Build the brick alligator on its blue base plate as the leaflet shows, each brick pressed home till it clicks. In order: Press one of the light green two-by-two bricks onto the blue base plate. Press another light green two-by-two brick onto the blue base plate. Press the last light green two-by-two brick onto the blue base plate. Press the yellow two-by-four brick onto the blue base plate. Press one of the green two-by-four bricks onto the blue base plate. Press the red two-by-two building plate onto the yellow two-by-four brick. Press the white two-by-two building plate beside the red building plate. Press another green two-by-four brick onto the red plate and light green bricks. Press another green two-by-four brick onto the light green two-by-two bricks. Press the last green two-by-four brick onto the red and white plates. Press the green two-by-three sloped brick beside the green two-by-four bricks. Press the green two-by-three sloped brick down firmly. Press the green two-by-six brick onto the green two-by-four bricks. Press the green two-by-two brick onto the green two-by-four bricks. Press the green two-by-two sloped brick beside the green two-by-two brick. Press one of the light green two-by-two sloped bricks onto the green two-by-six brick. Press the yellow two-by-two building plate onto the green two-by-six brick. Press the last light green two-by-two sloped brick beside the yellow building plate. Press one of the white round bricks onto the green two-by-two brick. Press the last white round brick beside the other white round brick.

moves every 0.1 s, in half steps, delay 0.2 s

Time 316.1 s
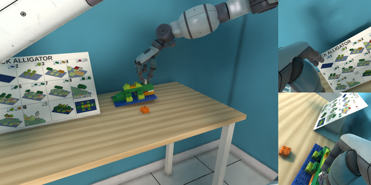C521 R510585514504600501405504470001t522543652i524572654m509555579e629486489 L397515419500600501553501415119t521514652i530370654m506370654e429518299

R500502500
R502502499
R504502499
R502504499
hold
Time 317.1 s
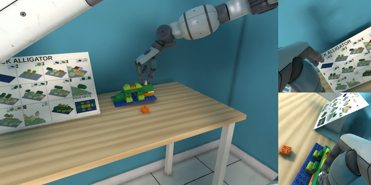C521 R510586514504600501405504470001t522543652i524572654m509555579e629486489 L397515419500600501553501415119t521514652i530370654m506370654e429518299

R499486498
hold
hold
R500498500
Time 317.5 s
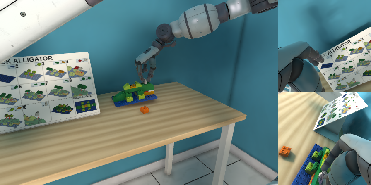C521 R510585513504600501405504470001t522543652i524572654m509555579e629486489 L397515419500600501553501415119t521514652i530370654m506370654e429518299

hold
hold
hold
R499494498499500498500e495488504
R501490497501500496500
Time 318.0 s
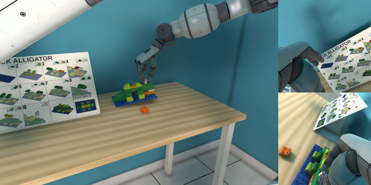C521 R510584513504600501405504470001t522543652i524572654m509555579e629485489 L397515419500600501553501415119t521514652i530370654m506370654e429518299

R502488499
R506494498
R504500499
R498502501
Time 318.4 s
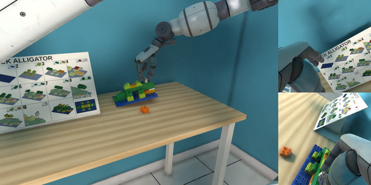C521 R510583513506600502405506470001t522543652i524572654m509555579e629483490 L397515419500600501553501415119t521514652i530370654m506370654e429518299

R496504501
R496504499
R498502501
R499500503
